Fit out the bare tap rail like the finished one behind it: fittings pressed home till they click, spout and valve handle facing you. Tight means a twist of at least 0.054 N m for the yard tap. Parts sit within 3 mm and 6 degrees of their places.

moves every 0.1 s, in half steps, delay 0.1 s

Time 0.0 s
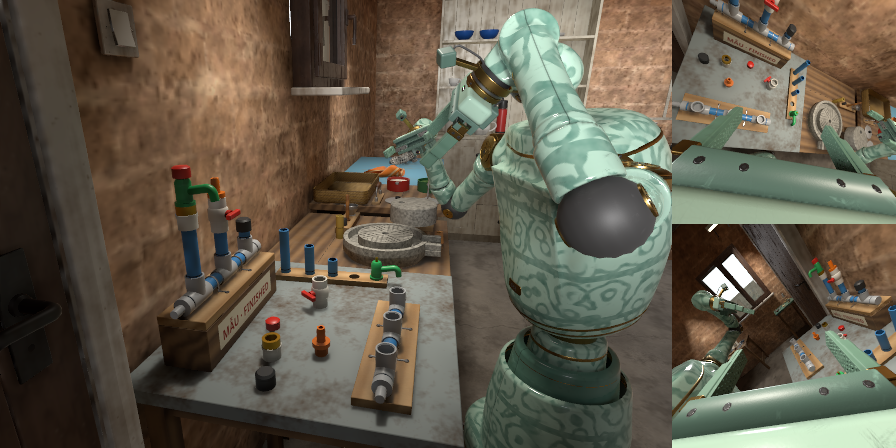C518 R547535533460507408418541539110e602595594 L540523437450573546528463589110e573532358

hold
R502494500e508490505 L502492500e506492497
R504478500e519470514 L504478500e517472494
R506462501500500502500e526448519 L508462501500500502500e527454493
R506452501e526436521 L508450499e527446495
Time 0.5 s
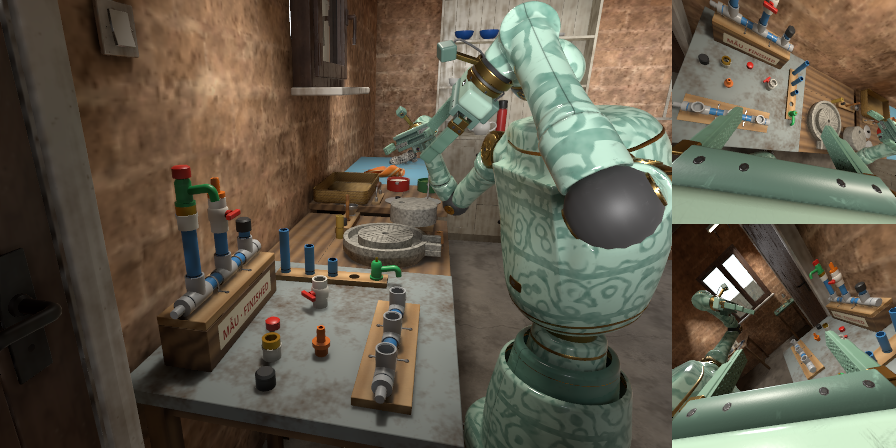C518 R548530533460507408417541539110e605588596 L541518437449573546528464589110e576526357

R504446500e519432524 L504444498e524442499
R500454500e516440518 L498454500e520450500
R500462500e515448512 L498462500e516458500
R500464500e515450510 L500464500e516462500
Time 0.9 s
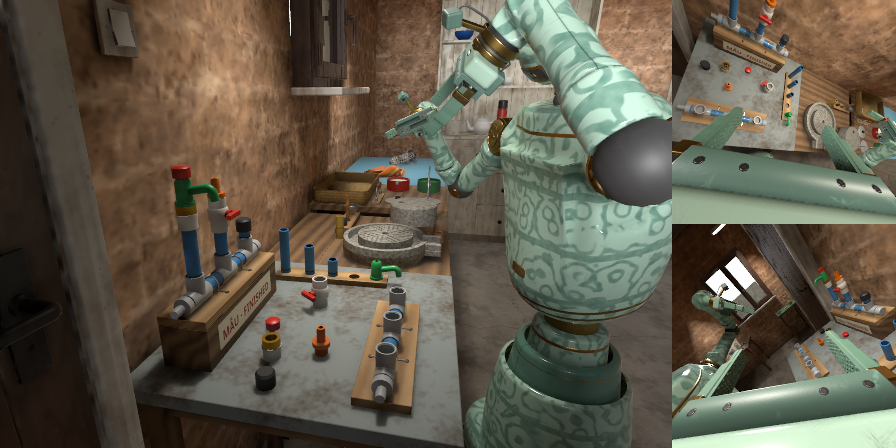C518 R548520533461507408417541539110e609575600 L541507437449573546528464589110e581515357

R498466500e515450510 L500466500e516462500
R498468500e517452508 L498468500e516464500
R498480500e522458504 L496480500500500498500e516472498
R498494500e518476504 L498494500
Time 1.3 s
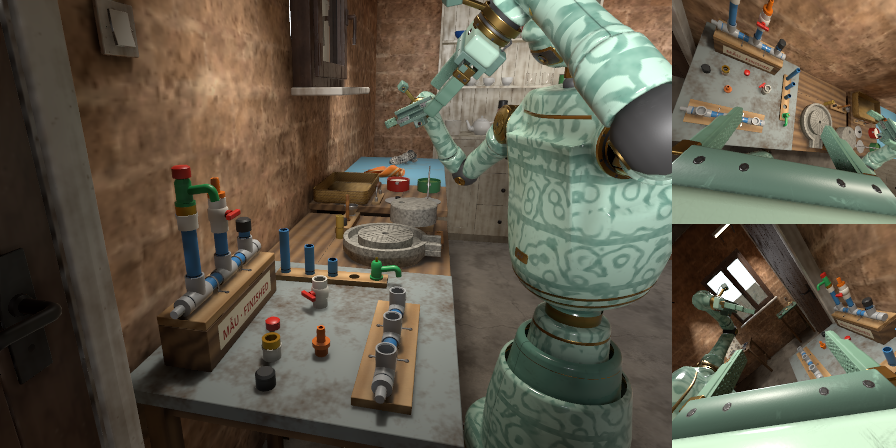C518 R547513533461507408417541538110e613565602 L540501437450573546528464589110e584507357

R498502500500500498500e506492503
hold
hold
R504496500
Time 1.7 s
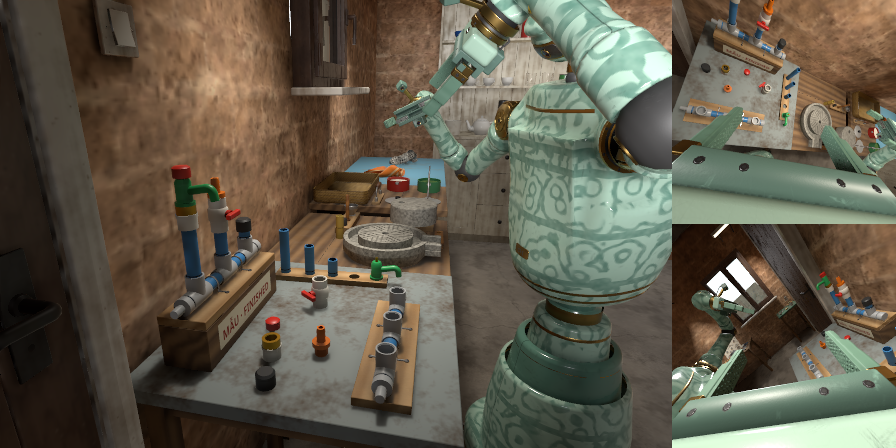C518 R547514533461507408418542538110e614564602 L540502437450573546528463589110e584507357

L503494494
L502488482
L504478466
L506466446
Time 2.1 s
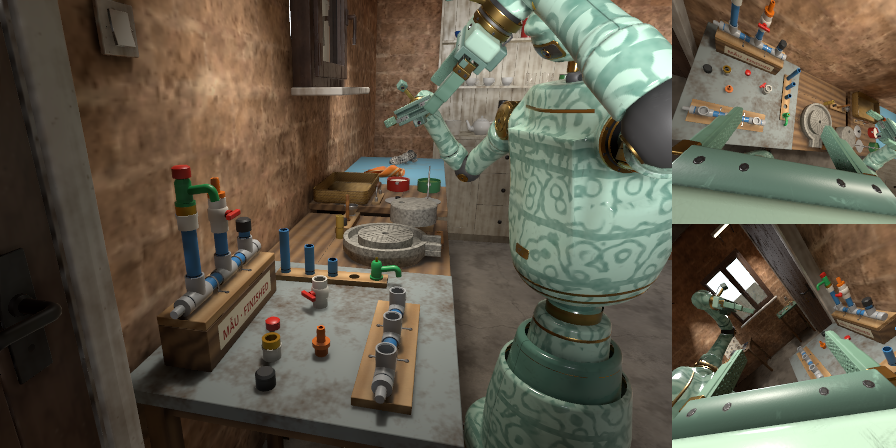C518 R547513533461507408418542538110e614564602 L540499433450573546528463589110e587506355

L507458436
L505458436
L504464446
L504476464
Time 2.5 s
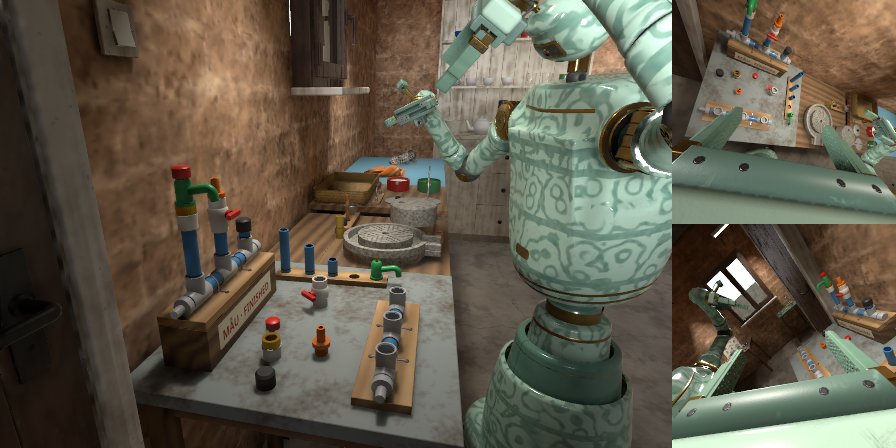C518 R547513533461507408418542538110e614564602 L541490419450573546528463589110e594504351

L502486480
L501494492
hold
L502500500
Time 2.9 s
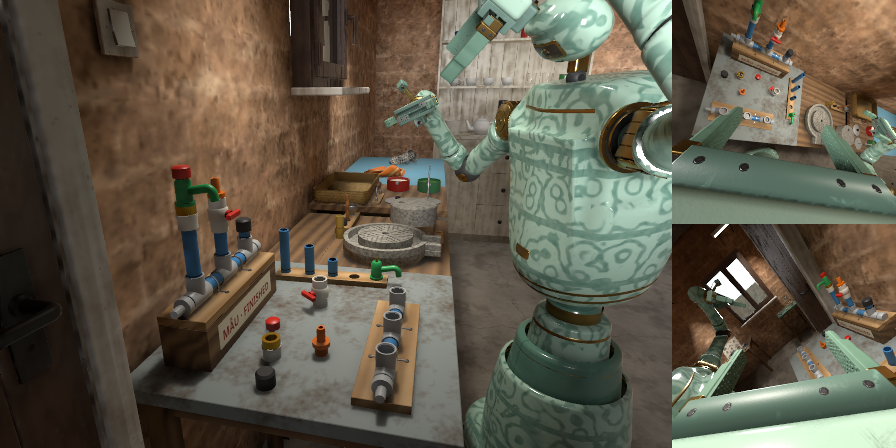C518 R547513533461507408418542538110e614564602 L541489417450573546528464589110e595503351

hold
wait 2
B502506504
B505519511
B509533519
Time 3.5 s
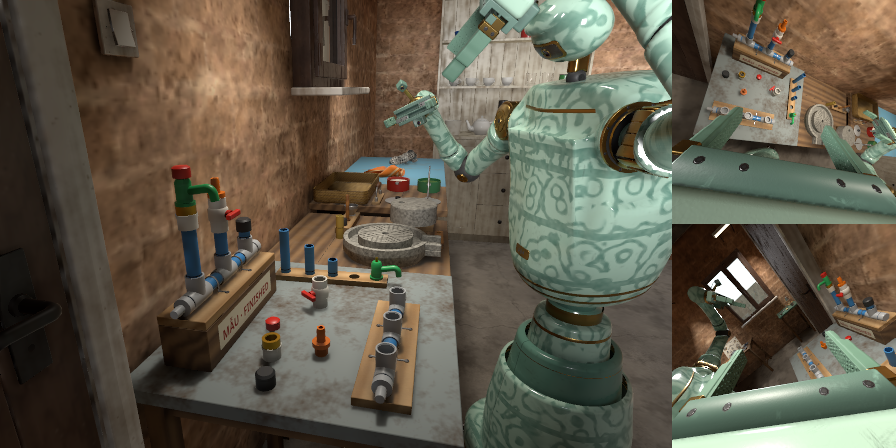C518 R546514529462506408417542537110e611564598 L542488413449573545527464590110e596503346

B512545526
B514552530
B514553531
B513549529
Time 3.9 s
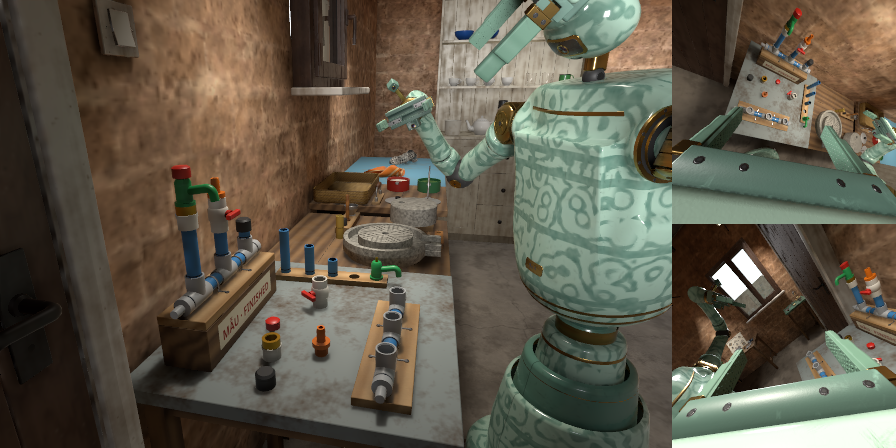C518 R538513496470507405414542530110e597564572 L544489380445573540518463591110e604503320

B511541524
B508529517
B504514509
hold
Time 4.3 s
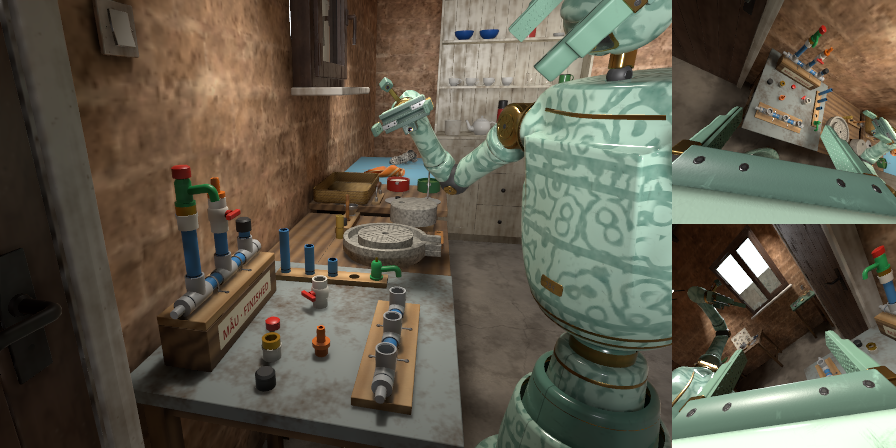C518 R534513476476507403413542525110e589564556 L547489360443573538514463592110e610503304

hold
hold
hold
hold
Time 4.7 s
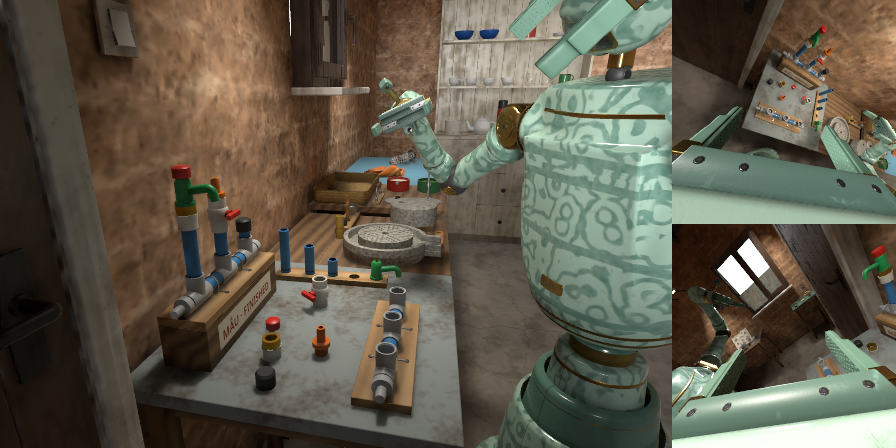C518 R534513477476507403413542525110e589564556 L547489361443573537514464592110e610503305

hold
hold
R502498499
R505494491496496505500
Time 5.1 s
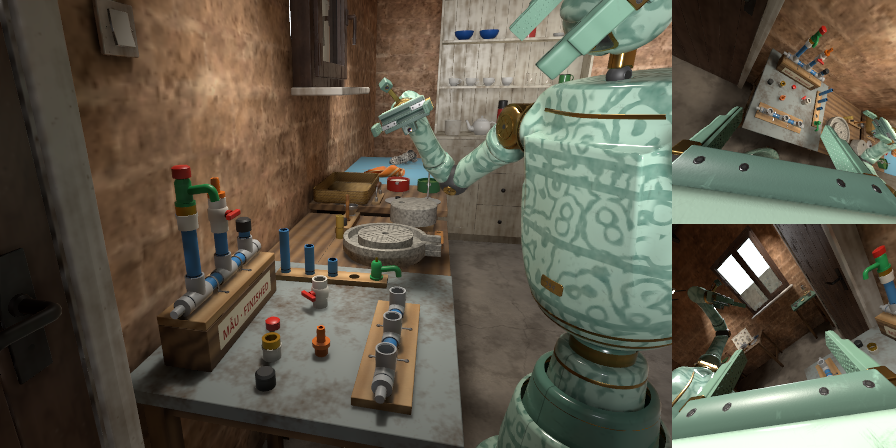C518 R534513477476507403413542525110e589564556 L547489362443573537514464592110e610503305

R509486484493492511500e494498500
R515476475489488516500e493490504
R521468468484484520500e489490501
R522462465479482525500e485492500
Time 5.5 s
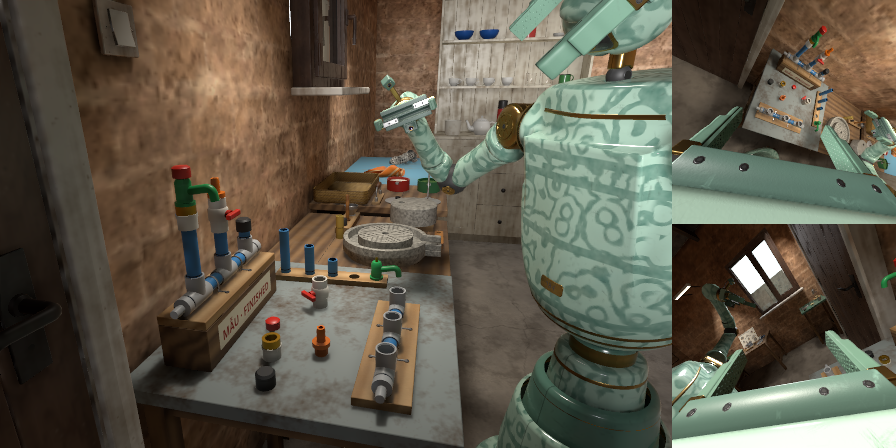C518 R537509472484497401407533514110e587563556 L547489362443573537514464592110e610503305

R521456462472484526500e484490500
R516452465466488524500e484490500
R507452467465494521500e481488501
R494456469464504517500e481486501
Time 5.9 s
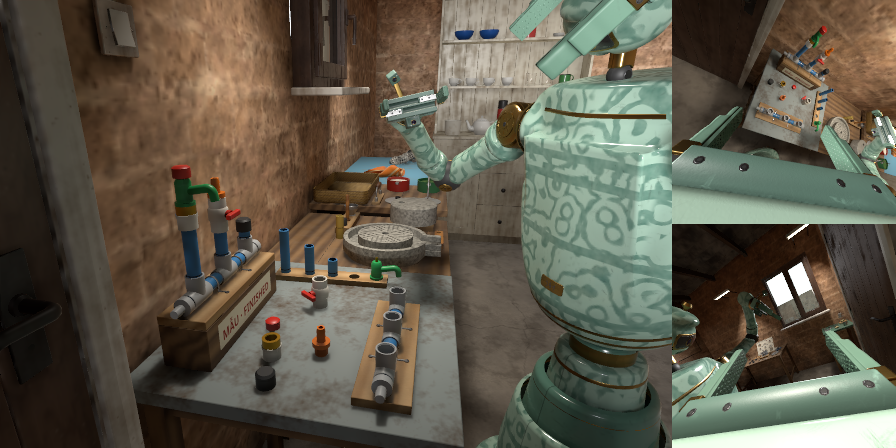C518 R541499464496472404401517499110e583560557 L547489362443573537513464592110e610503305

R478466473466512509500e481486501
R461484475471520500500e481486501
R443508472481530493500e483484502
R429536470495538486500e485482502
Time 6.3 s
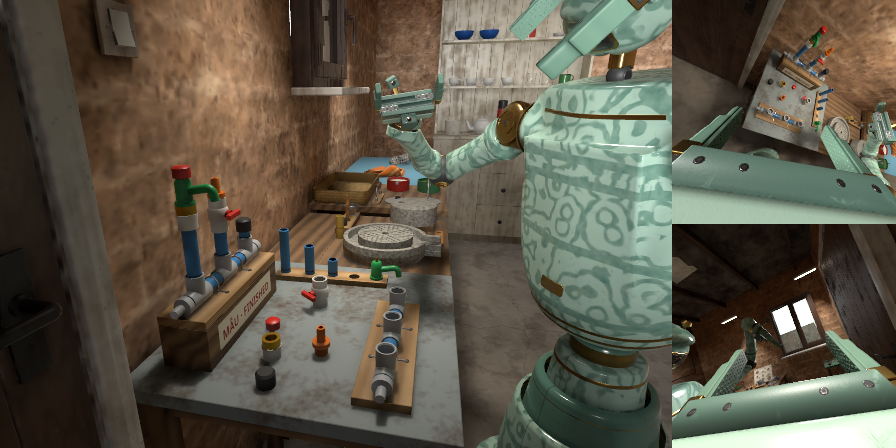C518 R532495458483453413402516510110e578556557 L547489362443573537514464592110e610503305

R426566469512540480500
R430598468527540476500e488478505
R441624471540536476500e490478508
R459646476554530476500e490478508
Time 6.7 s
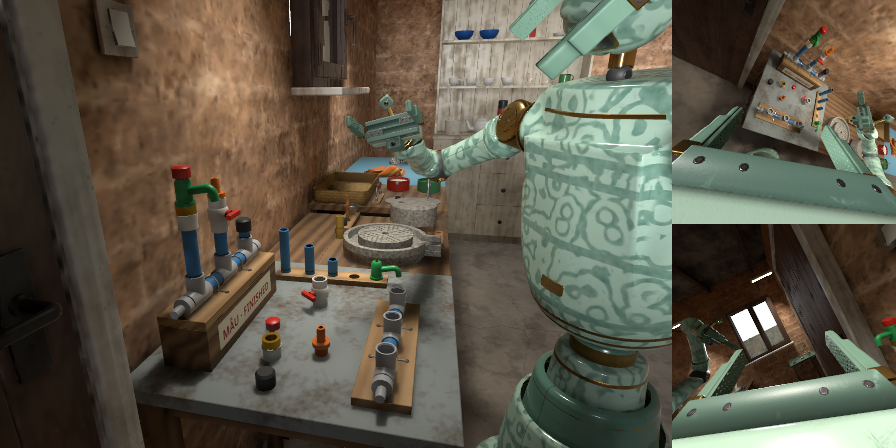C518 R517515451452473416413525542110e575552558 L547489362443573537513464592110e610503305

R480658484563522476500e492478506
R500658494565512476500e492476506
R517650505564502480500e494478507
R532636513561494482500e496482507
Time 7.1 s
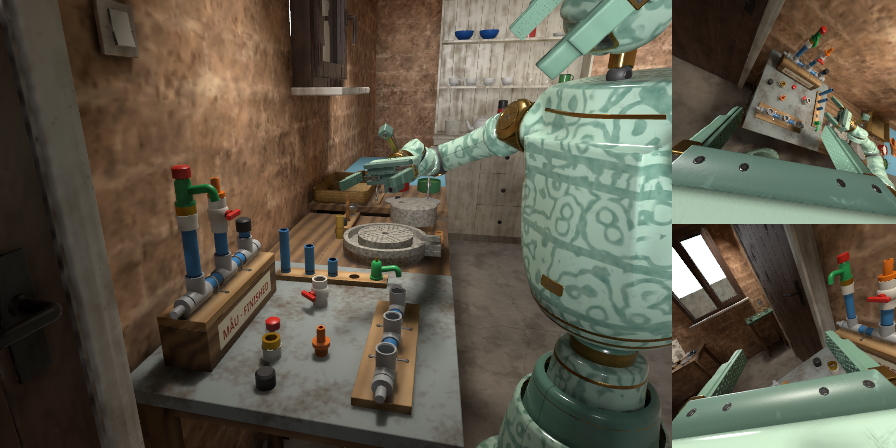C518 R515550449443521421422514561110e574549559 L547489362443573537514464592110e610503305

R538616519554490484500e496484505
R540594519544488485500e497486503
R535570518534490489500
R525546513523492492500
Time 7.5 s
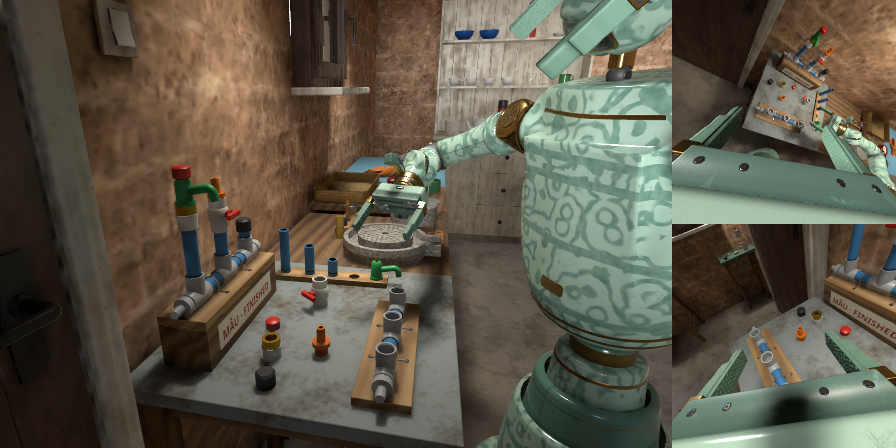C518 R523571453452552430418501557110e574546560 L547489362443573537514464592110e610503305

R515524506512494495500
R506508502505498497500
hold
hold
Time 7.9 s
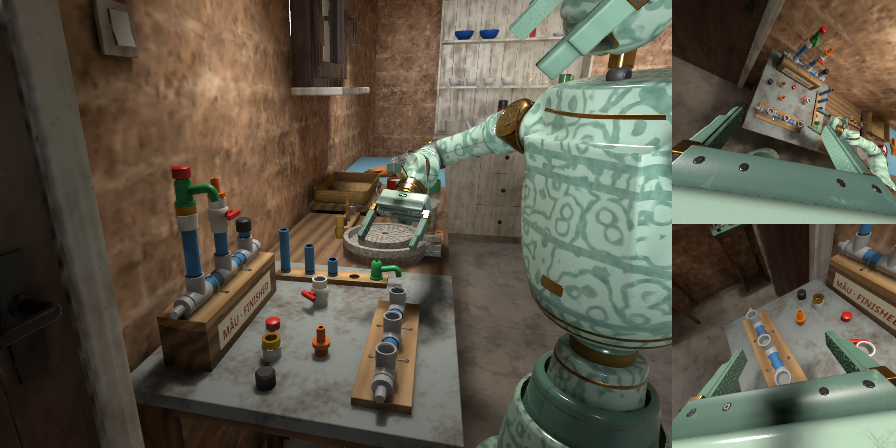C518 R525575454455557432417500555110e574546560 L547489362443573537514464592110e610503305

hold
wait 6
R495502517500504500460
R487508538500512500460
R479516561502522499460
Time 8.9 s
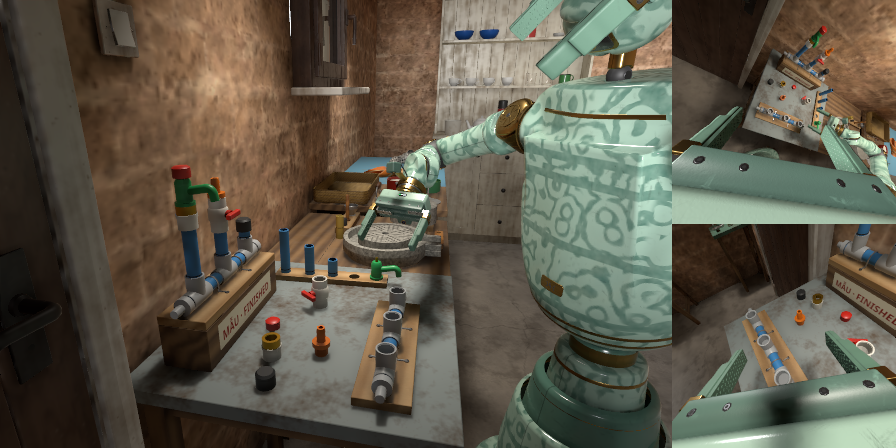C518 R524575456453557433418500557095e576543562 L547489361443573537514464592110e610503305

R474522580502528499469
R469526589502534499500
R469530589503536497500
R470532585503536497500
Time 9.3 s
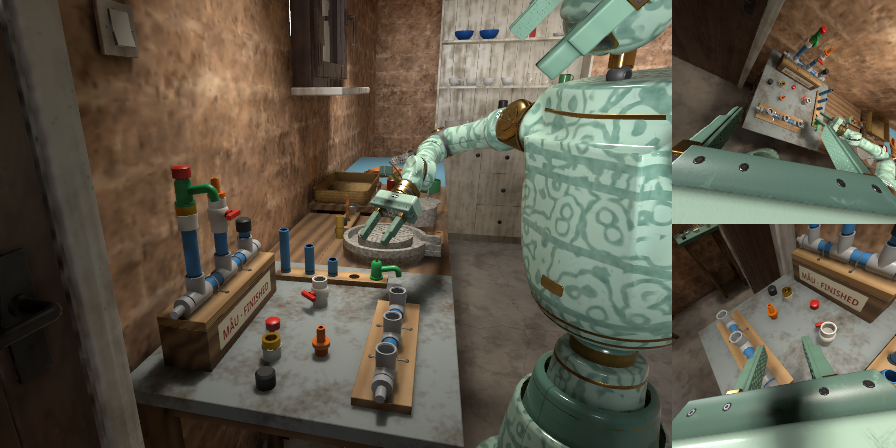C518 R518580474440559446433500574049e583534567 L547489362443573537514464592110e610503305

R471534581505538497500
R472538577505538495500
R474540574504538495500
R473544569504538495500
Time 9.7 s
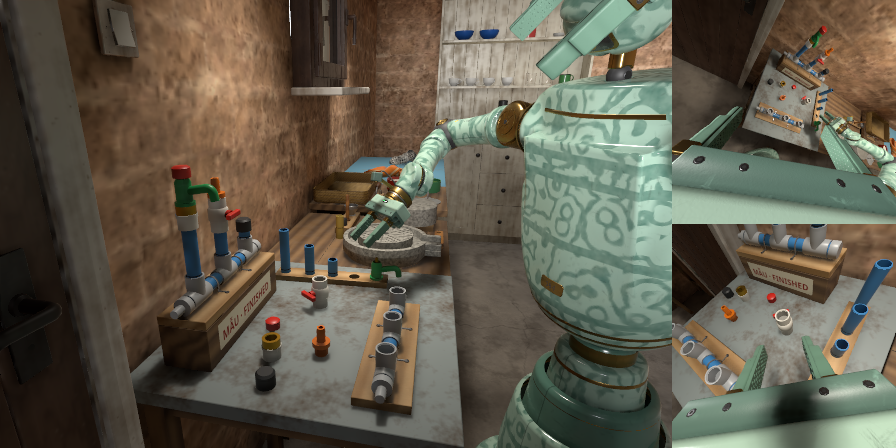C518 R511589491430563466456500590049e585531569 L547489362443573537514464592110e610503305

R472544565504536493500
R474542557502532492500
R478536544502526494500
R484528529502520494500
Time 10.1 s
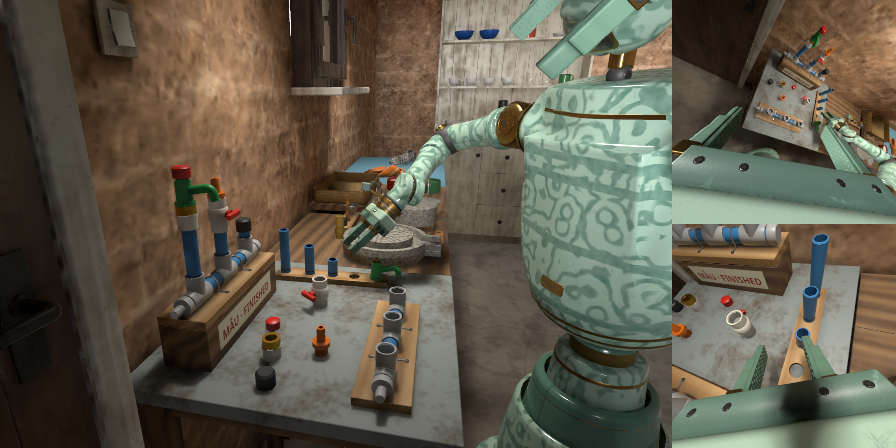C518 R505598505427567485481500598049e585537567 L547489362443573537514464592110e610503305

R489518516501512496500
hold
R499500502500502500500
hold
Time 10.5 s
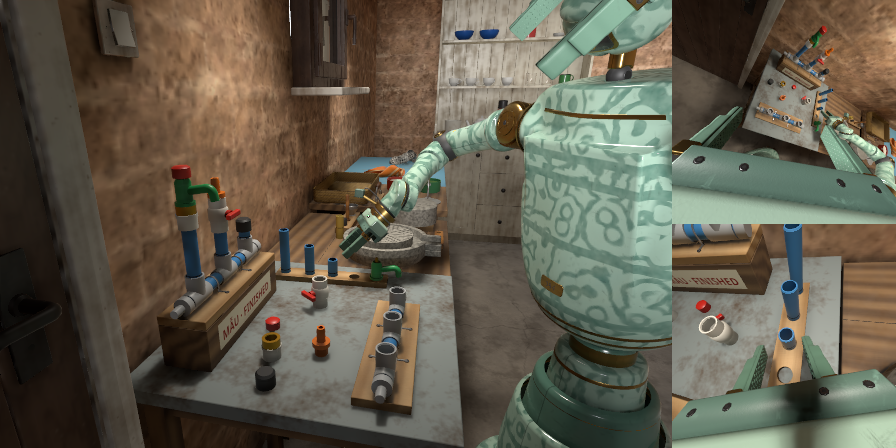C518 R503601508427568491488500599049e584539567 L547489362443573537514464592110e610503305

hold
hold
R494508498
R484518498
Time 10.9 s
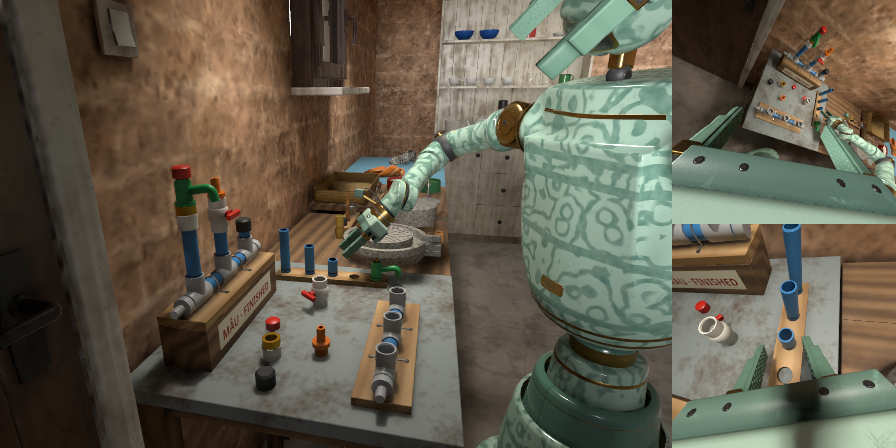C518 R502602508427568491489500599049e584540566 L547489362443573537514464592110e610503305

R476528497502500501500
R473534499
R473534499
R476530497
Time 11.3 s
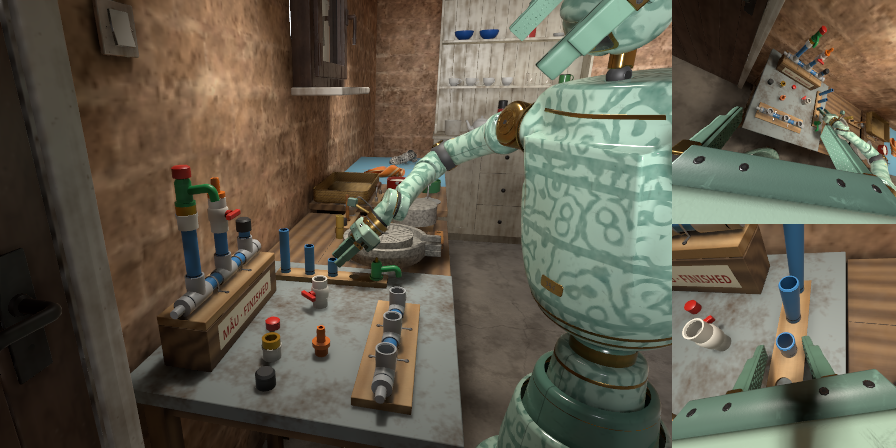C518 R496609507427568492489500599049e582548563 L547489362443573537514464592110e610503305

R482522497
R488514499
hold
hold
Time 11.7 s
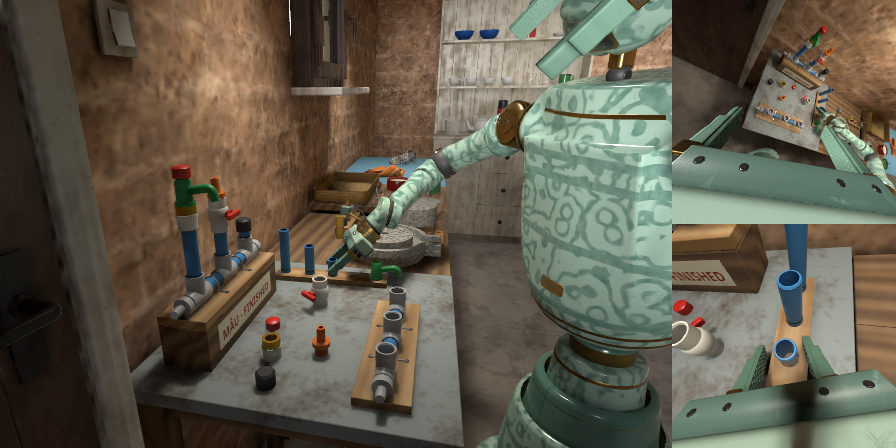C518 R493613507427568492489500599049e581552560 L547489362443573537514464592110e610503305

R499498502500500500460
R499498502500500500460
R500500500500500500462
hold
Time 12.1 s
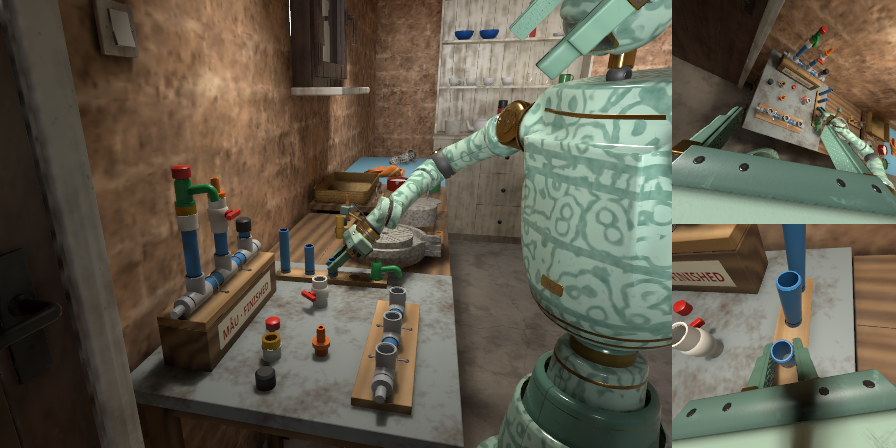C518 R493613507427568492489500599025e581552560 L547489362443573537514464592110e610503305

R502500501
hold
hold
hold
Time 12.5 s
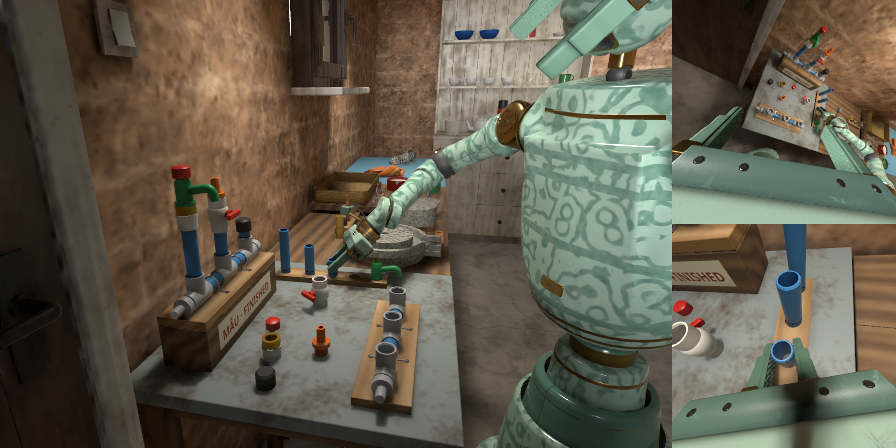C518 R493613507427568492489500599025e581552560 L547489362443573537514464592110e610503305

hold
R500484500
R501468498
R505460491500494500500
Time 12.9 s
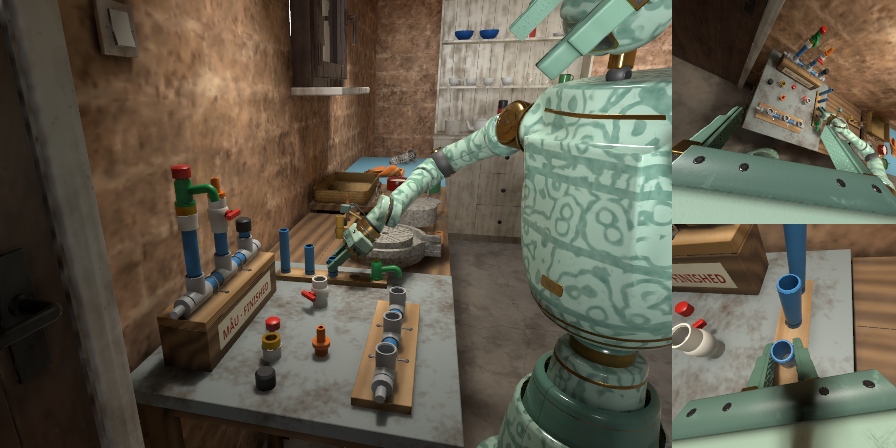C518 R493609507427568492489500599025e581550561 L547489362443573537514464592110e610503305

R512462480500488500500
R521456460499480502500
R532452438498472501500
R539450419498466499500
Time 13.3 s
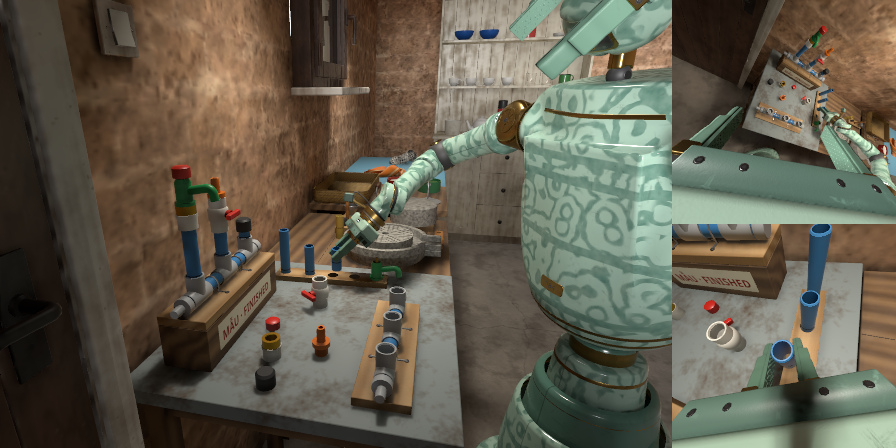C518 R498600498429568481474500597025e580544563 L547489362443573537514464592110e610503305

R542452408498464501500
R547460403498464501500
R552466400498462499500
R554474401498462499500
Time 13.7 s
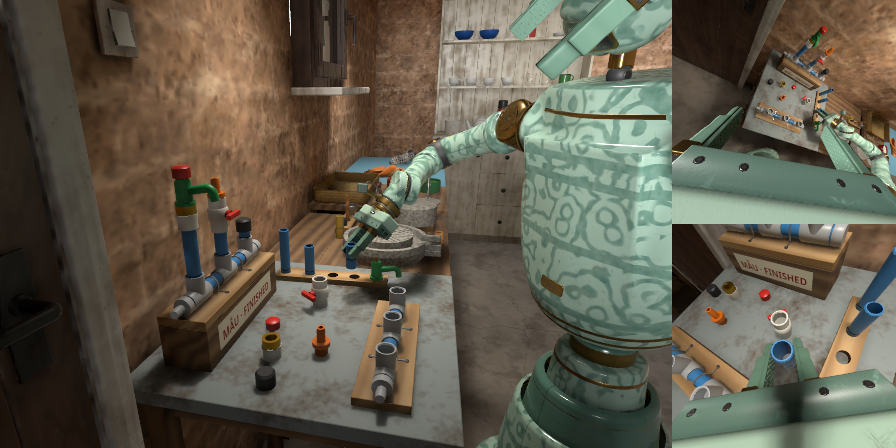C518 R508591477437567462449500586025e577545562 L547489362443573537514464592110e610503305

R558482404499462498500
R564488412501462498500
R568494419500464500500
R563502436498468499500
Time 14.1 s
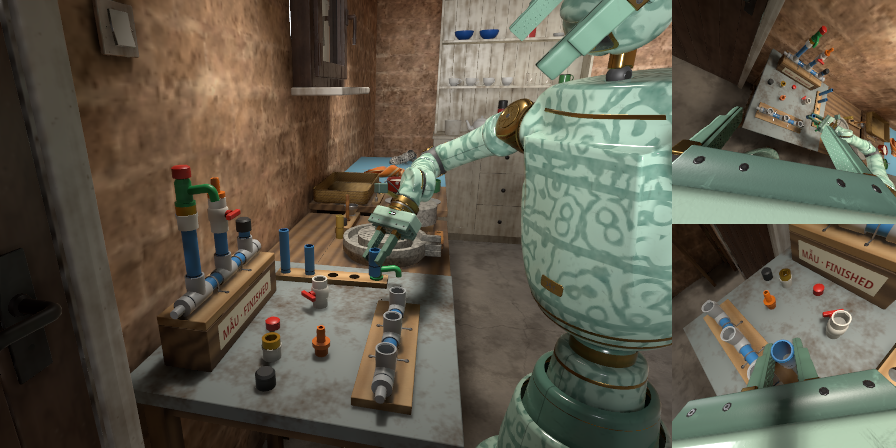C518 R522589458450568446427500568025e572551556 L547489362443573537514464592110e610503305

R556506455499472498500
R538506473501480498500
R522506487500488500500
R510502494
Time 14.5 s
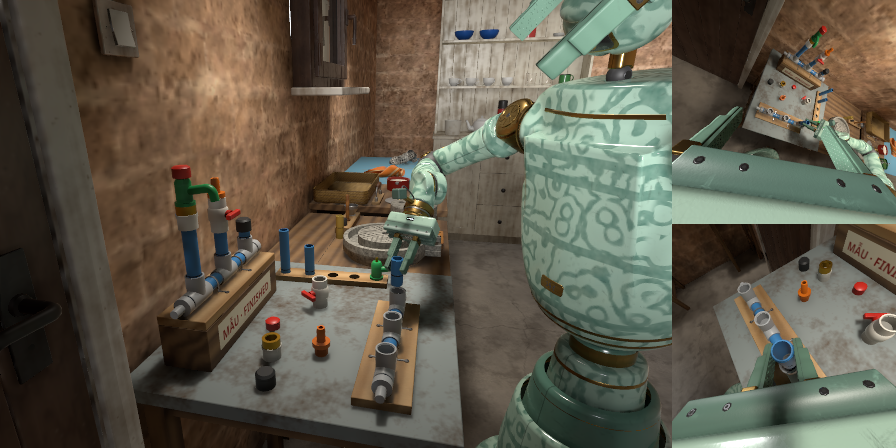C518 R531590451460568439417501556025e571553555 L547489362443573537514464592110e610503305

hold
hold
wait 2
R499504502
R496508505
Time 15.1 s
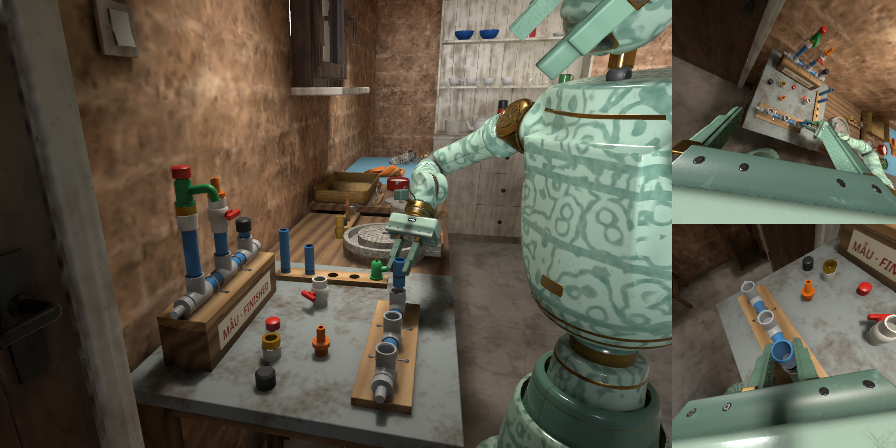C518 R531590451460568438417501555025e572553555 L547489362443573537514464592110e610503305

R496518505
R499528504501502498500
R502534501
R502536501
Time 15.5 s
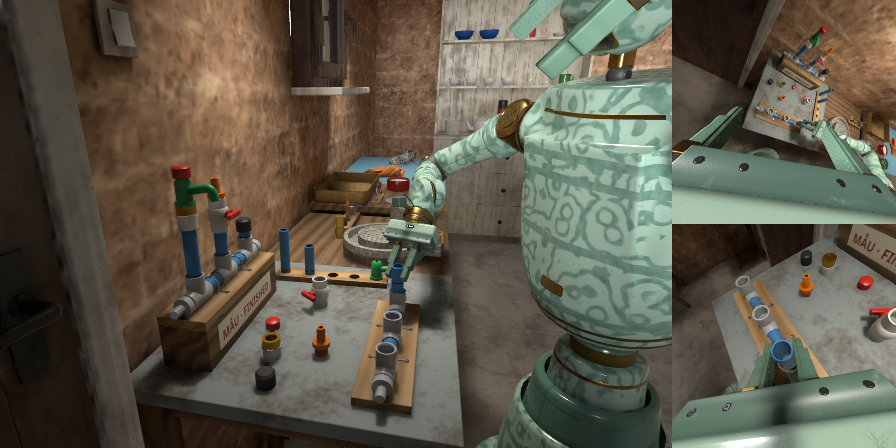C518 R530596451460568439417501556025e573555554 L547489362443573537514464592110e610503305

R500530500
R500518500
R501518502502500501500
R499522502
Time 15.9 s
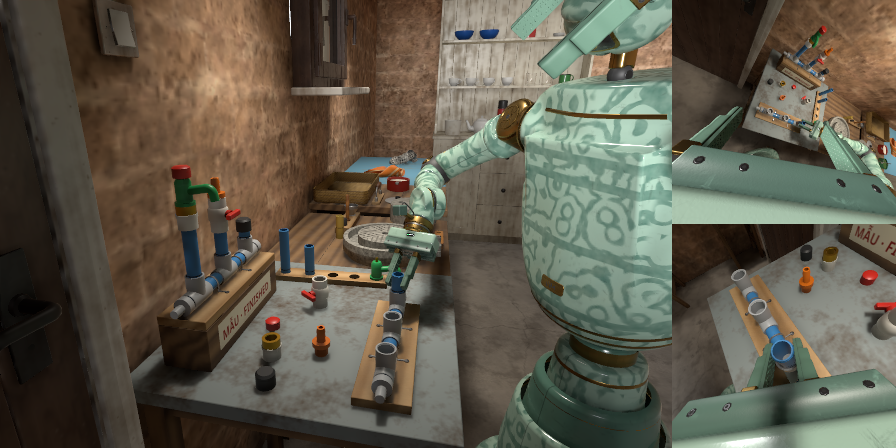C518 R530599451459567438417501556025e574557554 L547489361443573537514464592110e610503305

R499524502
R499526502
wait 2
R499520502
R499510502
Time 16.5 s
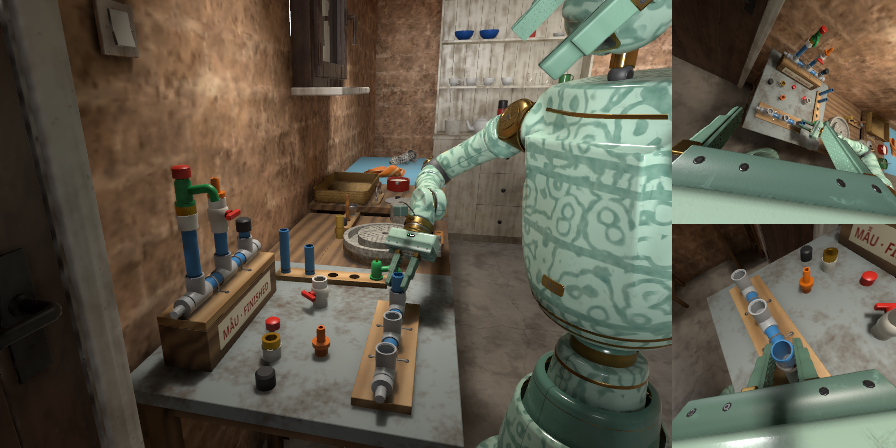C518 R530599451459567438417500556025e574557554 L547489361443573537514464592110e610503305

R499504502
hold
hold
hold
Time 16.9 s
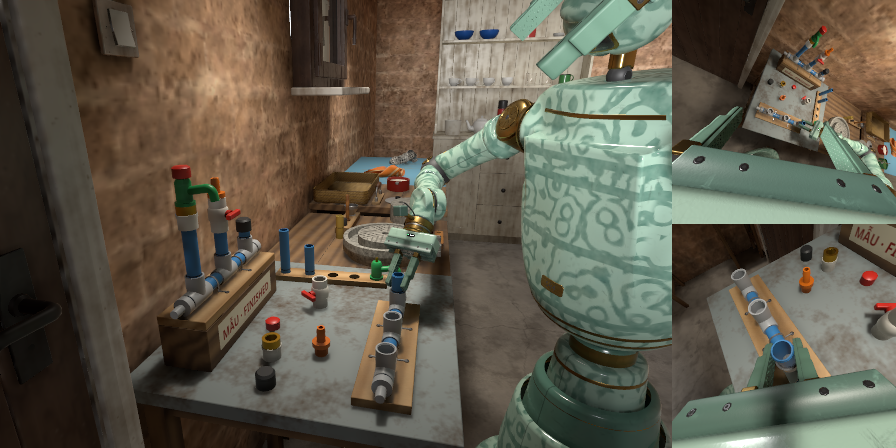C518 R530599451459567438417500556025e574557554 L547489362443573537514464592110e610503305

hold
R499502502
R499498502
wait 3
R499496502501500498524
hold
hold
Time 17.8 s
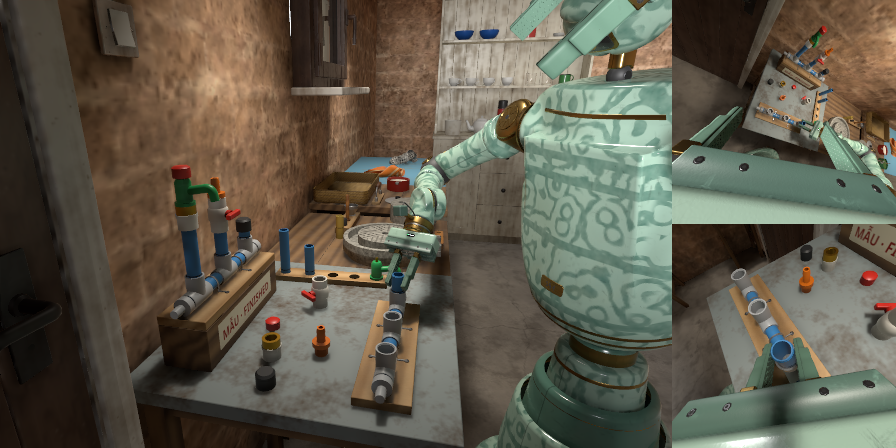C518 R530599451459567438417500556049e574556554 L547489362443573537514464592110e610503305

hold
R501494502501500498509
R503482505
R499472496502504499500
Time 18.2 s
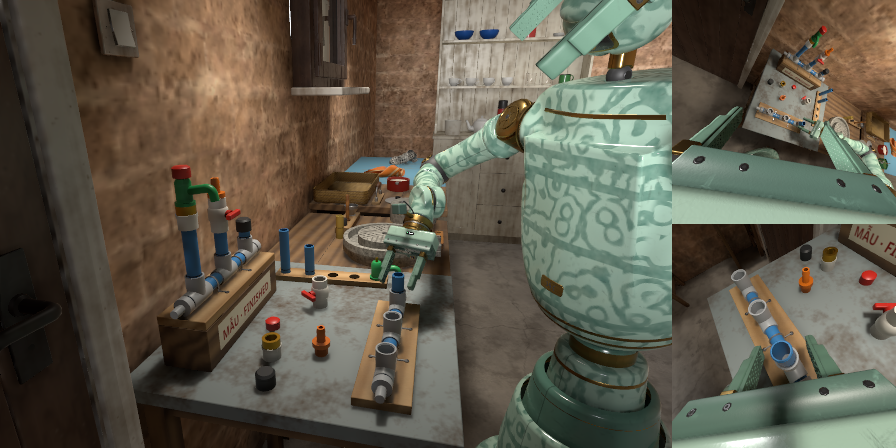C518 R530597452460568439417501556058e573555555 L547489362443573537514464592110e610503305

R489468478502510499500
R476466460502516499500
R462464442505522497500
R451466428505526497500
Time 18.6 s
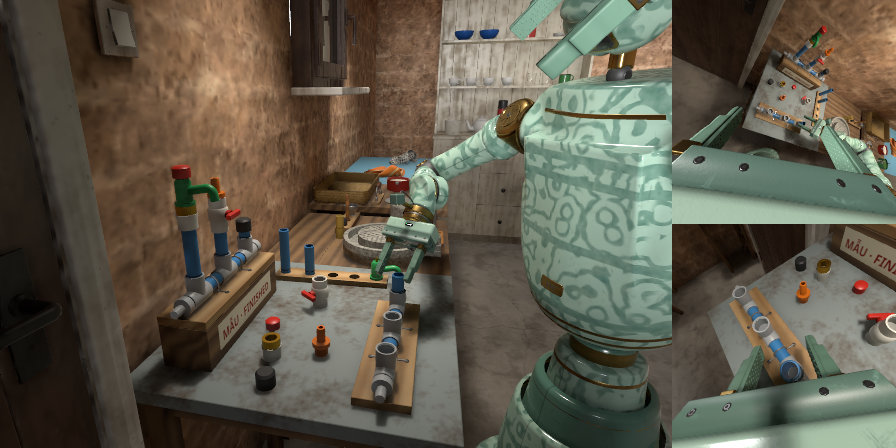C518 R525590444454570446424501565058e565561544 L547489362443573537513464592110e610503305

R440472423502530499500
R433488428502532501500
R427510434499532502500
R423528441498530506500
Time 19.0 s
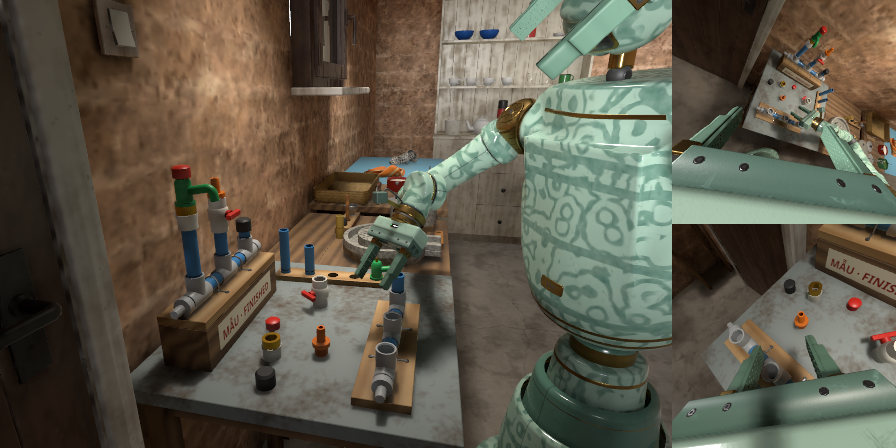C518 R510587428443571458441501581058e553568519 L547489361443573537513464592110e610503305

R421540447498528508500
R421548449496524507500
R422552452496520507500
R423552454497518510500
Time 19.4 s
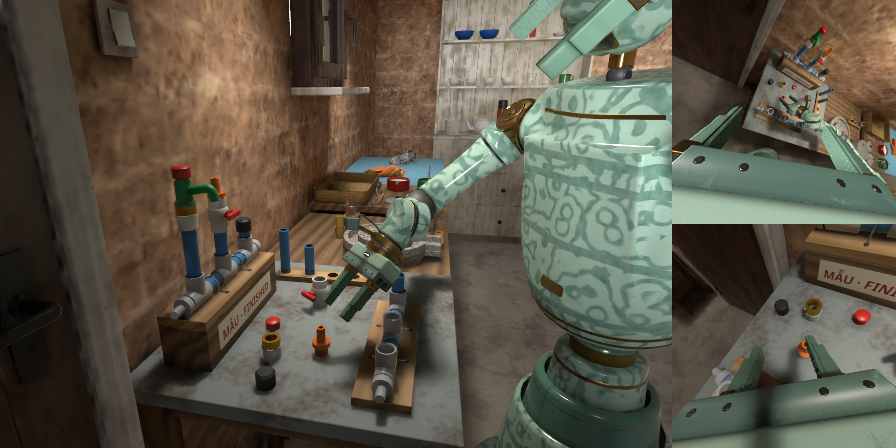C518 R493597416433568468457500590058e551571501 L547489362443573537513464592110e610503305

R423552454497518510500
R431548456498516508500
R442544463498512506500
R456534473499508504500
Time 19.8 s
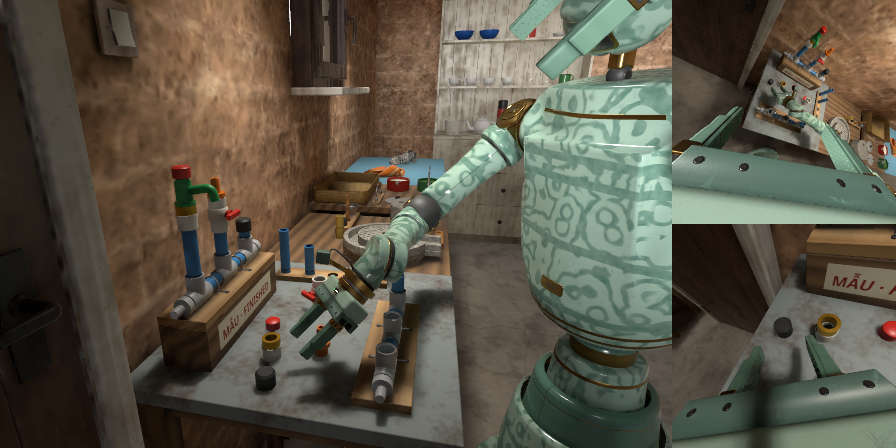C518 R477607406427564476469500595058e550569484 L547489361443573537513464592110e610503305

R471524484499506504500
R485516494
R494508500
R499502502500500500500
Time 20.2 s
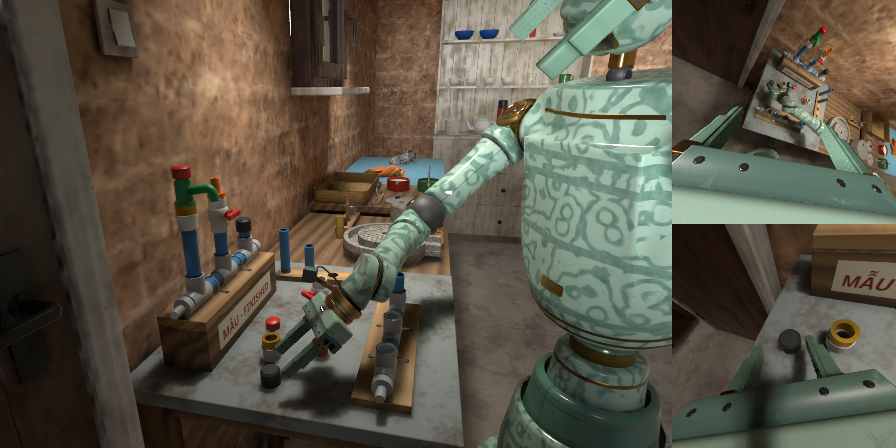C518 R473611403425562478472500596058e550567477 L547489362443573537514464592110e610503305

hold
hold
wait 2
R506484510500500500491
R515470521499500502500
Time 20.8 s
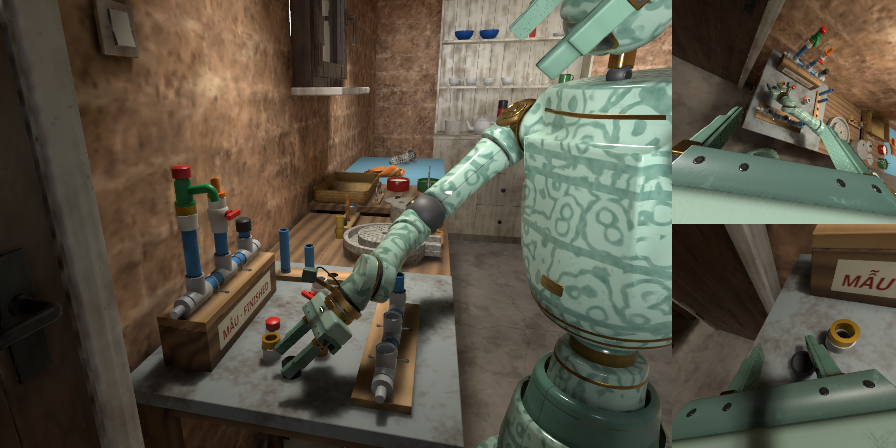C518 R473611403425563478472500596056e550567479 L547489361443573537514464592110e610503305

R525454536
R532442550499498502500
R536440566499498504500
R536446578
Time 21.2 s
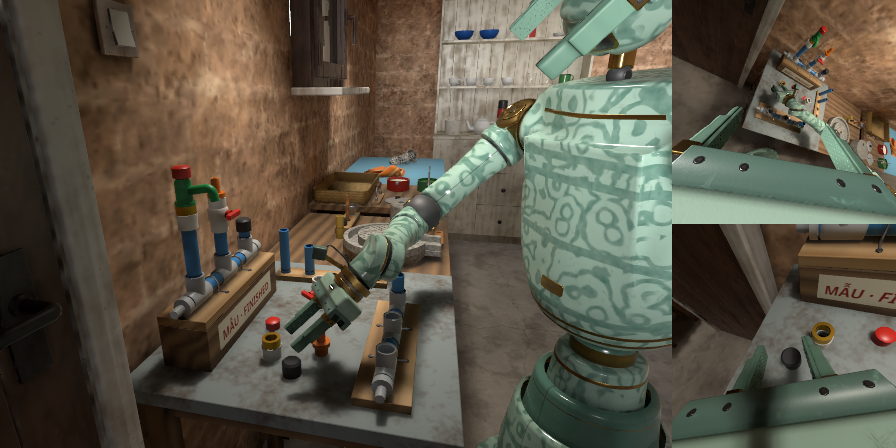C518 R479600412424561477471500596049e550571494 L547489361443573537514463592110e610503305

R534452588
R530458593500502500500
R527468599500504500500
R526474603499504502500
